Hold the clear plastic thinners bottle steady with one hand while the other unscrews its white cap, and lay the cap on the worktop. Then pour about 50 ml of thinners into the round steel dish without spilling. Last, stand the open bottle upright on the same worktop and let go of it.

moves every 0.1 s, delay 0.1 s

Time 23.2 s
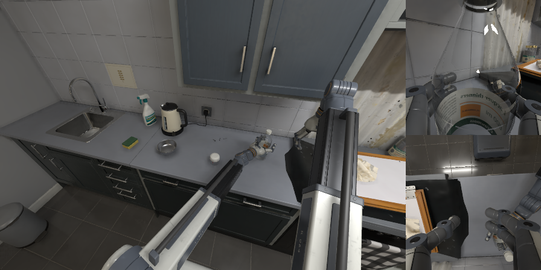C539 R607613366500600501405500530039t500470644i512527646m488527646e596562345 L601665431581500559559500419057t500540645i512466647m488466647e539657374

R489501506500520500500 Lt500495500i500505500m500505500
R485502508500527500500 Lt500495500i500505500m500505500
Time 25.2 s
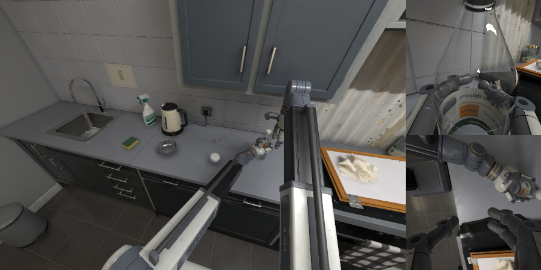C539 R583618380500600501534499594046t500468646i512531647m488531647e576566358 L601665431581500559559500419008t500516643i512490644m488491644e539657374

hold
R491500503500516500500 L497495497
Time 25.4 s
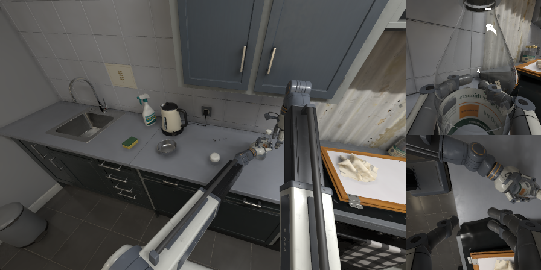C539 R582617380500600501534499594046t500468646i512531647m488531647e576566358 L601665431581500559559500419008t500516643i512490644m488491644e539657374

R482502507500532500500 L493492494
R476503509500539500500 L485489490
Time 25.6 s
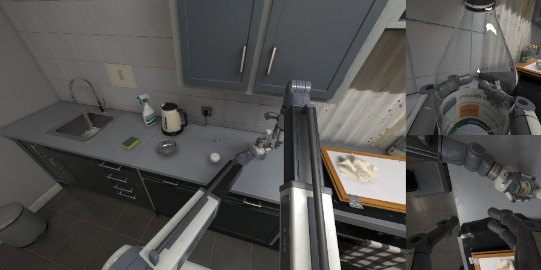C539 R581618380500600501541500591046t500468646i512531647m488531647e575566358 L601664431581500559559500419008t500516643i512490644m488491644e538657374

R476503508500539500500 L476489485
R477503508500540500500 L467490479500501500500
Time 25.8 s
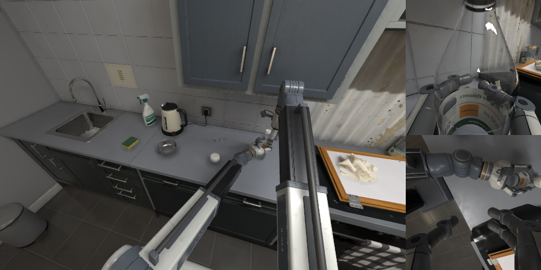C539 R577619383500600500565500576046t500468646i512531647m488531647e571567360 L598663429581500559559500419008t500516643i512491644m488491644e536655372

R477503507500540500500 L459492474
R476502507501539500500 L455495471500501500500
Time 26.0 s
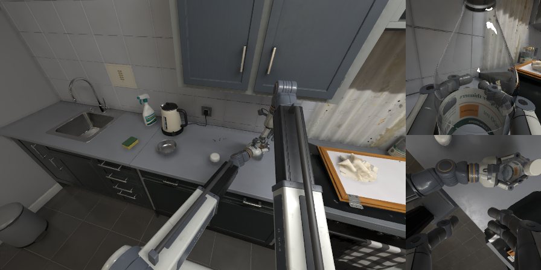C539 R572620384500600500584500555046t500468646i512531647m488531647e567568362 L592661425581500559559500419008t500516643i512491644m488491644e530653368

R476502506501539500500 L453498470500502500500
R476503506501540500500 L453501471
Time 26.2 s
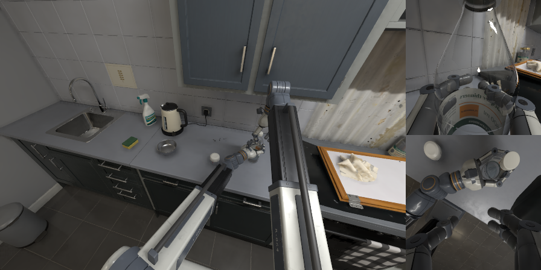C539 R567620386500600500596500529046t500468646i512531647m488531647e563569363 L582660419581500558558500419008t500516643i512491644m488491644e521652362

R476504506500540500500 L453503471499502500500
R475503505500539500500 L455503471
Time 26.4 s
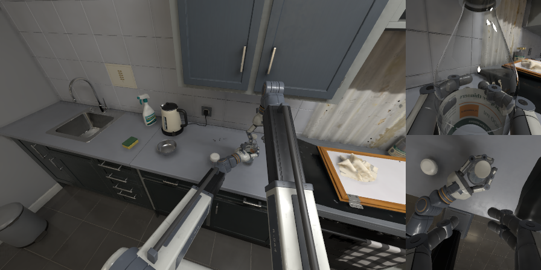C539 R562621388500600500600500501046t500468646i512531647m488531647e559569365 L573660413582500557557500418008t500516643i512491644m488491644e512652356

R476503504500539500500 L457502472500502500500
R476503504501540500500 L463502476
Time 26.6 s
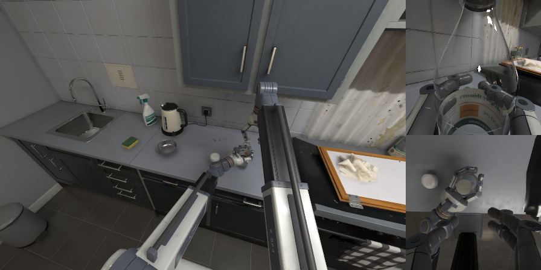C539 R557622389500600500596500473046t500468646i512531647m488531647e555570366 L563661407583500556556499417008t500516643i512491644m488491644e503652351

R476503504501540500500 L470500482
R475503503501539500500 L480500487
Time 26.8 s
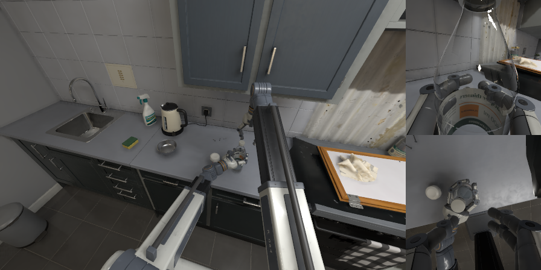C539 R553623390500600500585500447046t500468646i512531647m488531647e551571367 L555662402583500556556500417008t500516643i512491644m488491644e496653346

R476503502500536500500 L488499491
R480502502500531500500 L494498496
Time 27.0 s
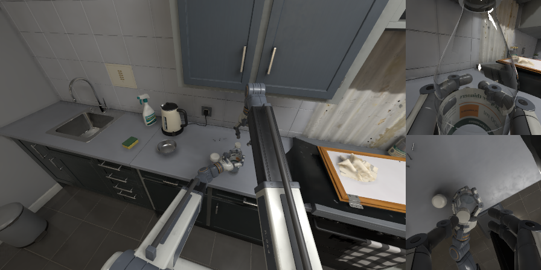C539 R547624391500600500567500426046t500468646i512531647m488531647e546572368 L550662399583500555555500417008t500516643i512491644m488491644e492652343

R485501501500525500500
R490501500500518500500
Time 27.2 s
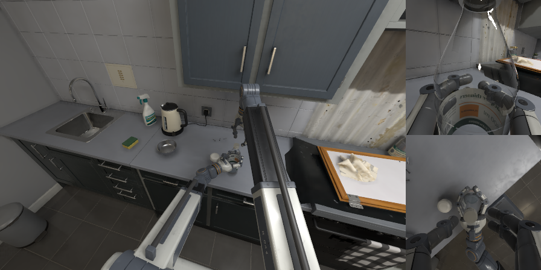C539 R543625392500600500548500412046t500468646i512531647m488531647e543572369 L549662398583500556556500417008t500516643i512491644m488491644e491652342

R493500500500512500500
R496499500501506500500
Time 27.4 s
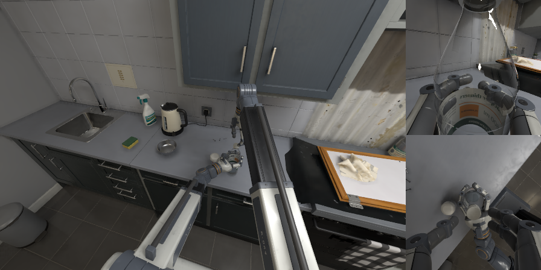C539 R541625392500600500535500406046t500468646i512531647m488531647e541573369 L549662399583500555555500417008t500516643i512491644m488491644e491652342

R498499499
hold
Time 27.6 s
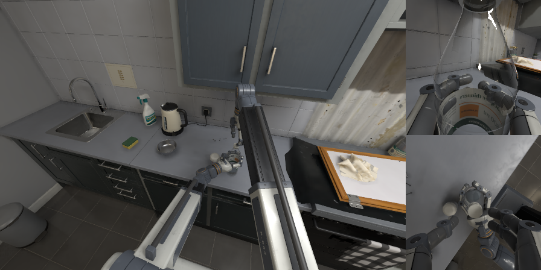C539 R540626393500600500530500405046t500468646i512531647m488531647e540573369 L549662399583500555555500417008t500516643i512491644m488491644e491652342

Lt500485493m500507498
hold
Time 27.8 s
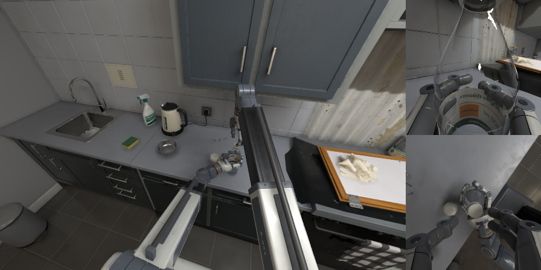C539 R540626393500600500530500405046t500468646i512531647m488531647e540573369 L549662399583500555555500417008t500516643i512491644m488491644e491652342

hold
L500499499
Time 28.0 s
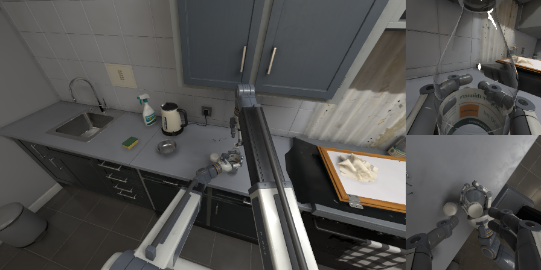C539 R540626393500600500530500405046t500468646i512531647m488531647e540573369 L549662399583500555555500417008t500516642i512490644m488491644e491652342

hold
hold
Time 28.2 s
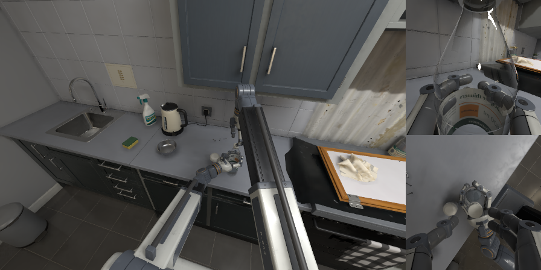C539 R540626393500600500530500405046t500468646i512531647m488531647e540573369 L549662399583500555555500417008t500515642i512490644m488491644e491652342

hold
R501502498t500505500i500495500m500495500
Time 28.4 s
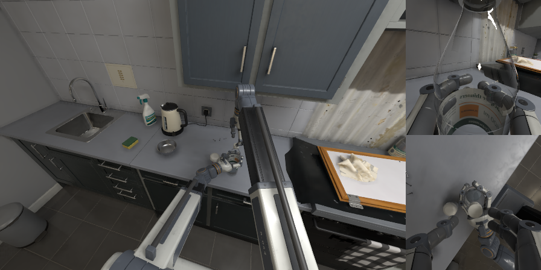C539 R540626393500600500530500405046t500468646i512531647m488531647e540573369 L549662399583500555555500417008t500515642i512490644m488491644e491652342

R503506498
R504512498499501500500t500506500i500495500m500495500
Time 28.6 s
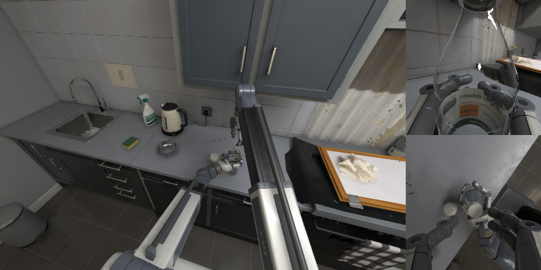C539 R540626392500600500530500405044t500469646i512530647m488530647e540573369 L549662399583500555555500417008t500515642i512490644m488491644e491652342

R503516498t500506500i500495500m500495500
R501515498500500500500t500506500i500495500m500495500
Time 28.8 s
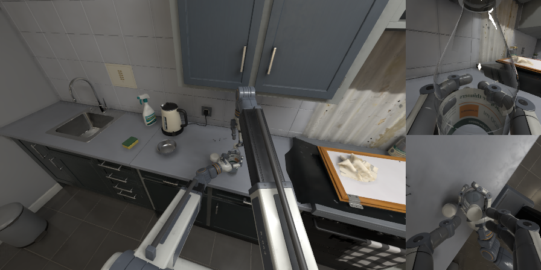C539 R541629392500600500530500405037t500473646i512526647m488526647e541576369 L549662399583500555555500417008t500515642i512490644m488491644e491652342

R500510498t500506500i500495500m500495500
R500504499t500506500i500495500m500495500
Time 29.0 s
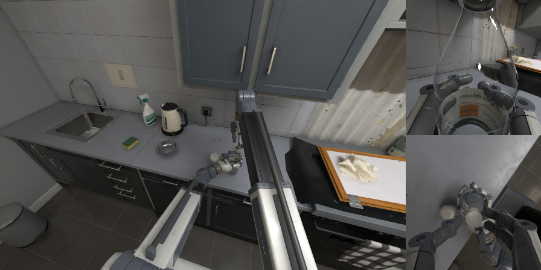C539 R541632392500600499530499404030t500476646i512524647m488524647e541579369 L549662399583500555555500417008t500515642i512490644m488491644e491652342

Rt500501500i500495500m500495500
Ri500495500m500498500 L500499499
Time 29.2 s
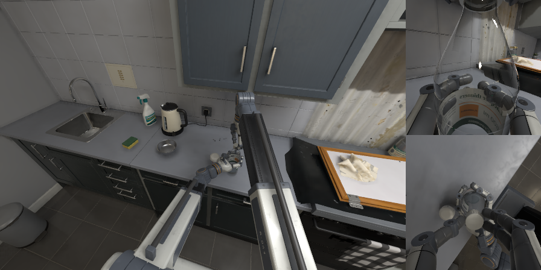C539 R541634392500600500530500405024t500479646i512521647m488521647e541580369 L549662399583500555555500417008t500515642i512491644m488491644e491652342

R500499498i500495500m500500499
Rt500503499i500499499m500498499
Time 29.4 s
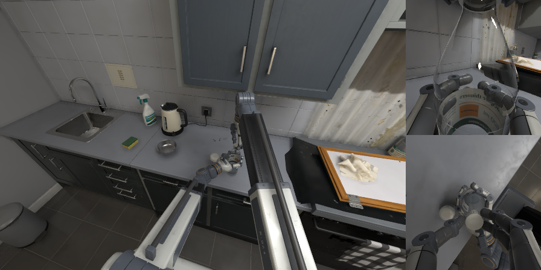C539 R541634392500600500530500405023t500479646i512518647m488520647e541580369 L549662399583500556556500417008t500515642i512491644m488491644e491653342

Rt500513495i500493497m500491497
Rt500521491i500487494m500485495
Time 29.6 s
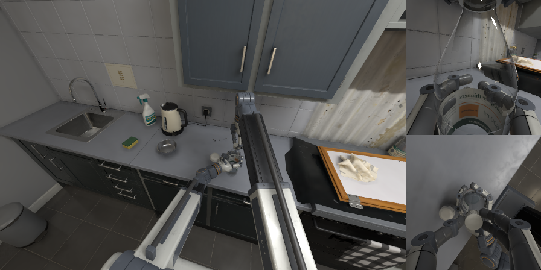C539 R541634392500600500530500405023t500478646i512517647m488520646e541580368 L549662399583500555555500417008t500515642i512491644m488491644e491653342

Rt500521492i500486495m500484495
Ri500486495
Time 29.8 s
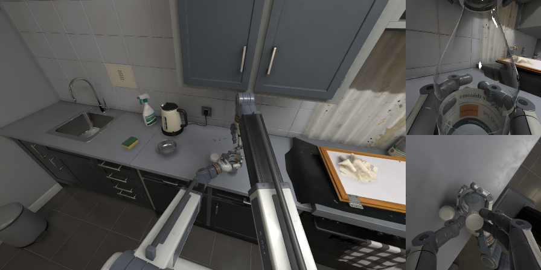C539 R541634392500600500530500405020t500481645i512517646m488519646e541580368 L549662399583500555555500417008t500515642i512491644m488491644e491653342

Rt500519492i500486495m500483494
Rt500520491i500485494
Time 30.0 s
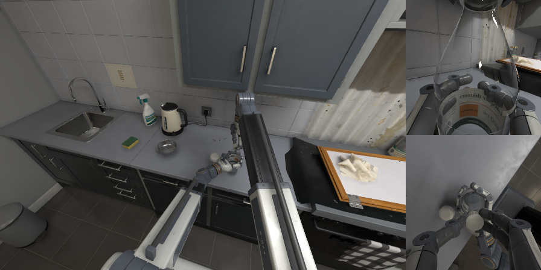C539 R541634392500600500530500405019t500482645i512516646m488519646e541580368 L549662399583500556556500417008t500515642i512491644m488491644e491653342

Rm500482493
Rt500521491
Rt500521490i500484494
Rt500522490m500481493
R500497499
Rt500523489i500484493m500480492
